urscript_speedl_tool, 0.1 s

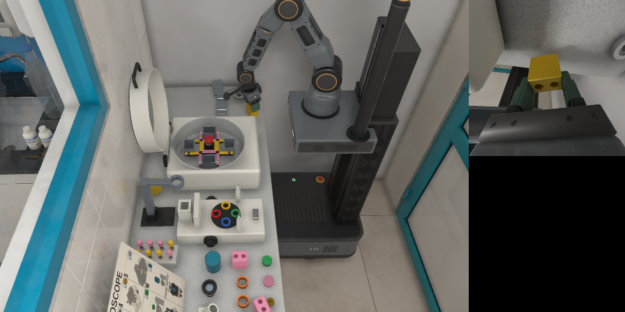R 76 1131 1311, 19 98 8, -40 0 92, 49. Base. Camera 1228, 0 75 67, 100 0 0

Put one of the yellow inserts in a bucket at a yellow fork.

speedl(in_tool([0.003, -0.044, -0.239, 0.02, 0.01, 0.13]), a=5)
rq_move(150)
set_base([0.000, 0.000, 0.00])
